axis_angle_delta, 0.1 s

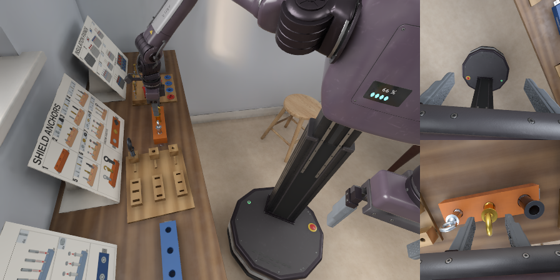R 2 -690 107, 0 0 -100, -87 -49 0, 45. L 375 -19 385, 0 0 -100, 0 -100 0, 110. Base. Camera 593 -226 730, -63 -22 -75, -39 92 5

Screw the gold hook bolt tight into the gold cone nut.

right position: 0.0 0.0 0.0; rotation: 0.70 0.71 0.02 0.1; gripper: 0.5
left position: 0.0 0.0 0.0; rotation: -0.70 -0.71 0.05 0.1
base: 0.0 0.0 0.0
